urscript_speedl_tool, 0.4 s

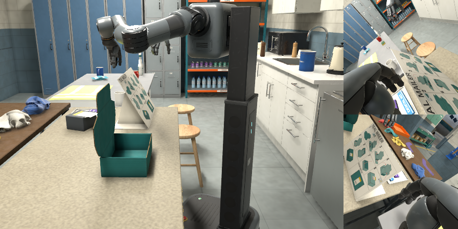R -64 205 2130, 1 100 0, -84 1 -54, 83, tips 17 -3 124, 28 96 125, 6 97 125, -17 96 121. L -287 214 1620, 1 100 0, -5 0 -100, 69, tips 17 -4 123, 27 -89 124, 6 -89 124, -16 -90 121. Base. Camera 1325, 0 29 96, 100 0 0

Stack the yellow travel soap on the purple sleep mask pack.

speedl(in_tool([0.000, 0.000, 0.000, 0.00, 0.00, 0.00]), a=5) # right
rq_move(36) # right
set_thumb([0.000, 0.000, 0.000]) # right
set_index([0.000, 0.000, 0.000]) # right
set_middle([0.000, 0.000, 0.000]) # right
set_ring([0.000, 0.000, 0.000]) # right
speedl(in_tool([0.000, 0.000, 0.000, 0.00, 0.00, 0.00]), a=5) # left
rq_move(73) # left
set_thumb([0.000, 0.000, 0.000]) # left
set_index([0.000, 0.000, 0.000]) # left
set_middle([0.000, 0.000, 0.000]) # left
set_ring([0.000, 0.000, 0.000]) # left
set_base([0.129, 0.016, 0.636])
